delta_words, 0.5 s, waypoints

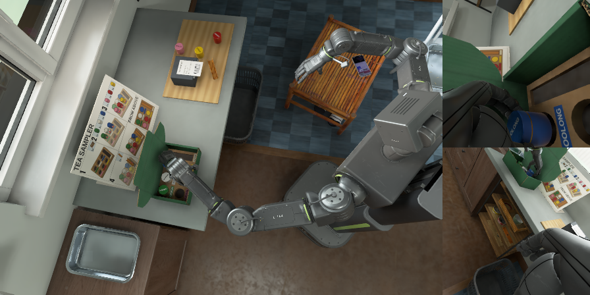R 266 1150 663, 0 100 0, -94 0 -34, 81, tips 13 -10 103, 18 89 104, 3 90 105, -11 90 102, -24 88 86. L -353 1206 310, -39 91 -15, 37 0 -93, 35, tips 12 -16 104, 20 -64 105, 5 -63 105, -9 -36 47, -18 -35 42. Base. Camera 2095, -10 95 30, 99 10 0

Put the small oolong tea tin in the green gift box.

R right 0t500500500i500500500m500500500r500500500l500500500 L down 22 tipaway 0 close 15t501482496i499510498m499509498r500501500l500500500
